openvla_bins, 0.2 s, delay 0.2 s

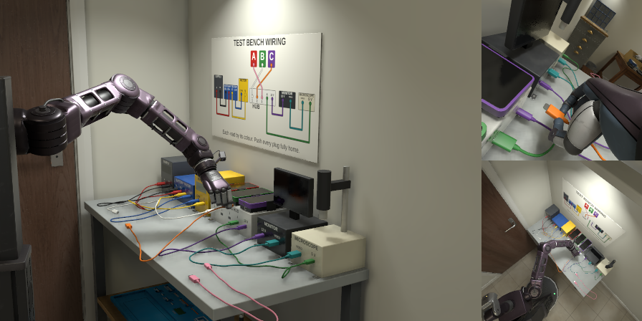R -42 139 1563, 18 96 23, 48 11 -87, 2, tips 16 28 90, 16 47 91, 5 37 53, -9 36 47, -18 35 43. Base. Camera 523, 0 -98 -19

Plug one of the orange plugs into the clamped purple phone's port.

132 128 130 128 127 128 0 128 128 128 128 128 128 128 128 128 128 128 128 128 128 128 128 128 128
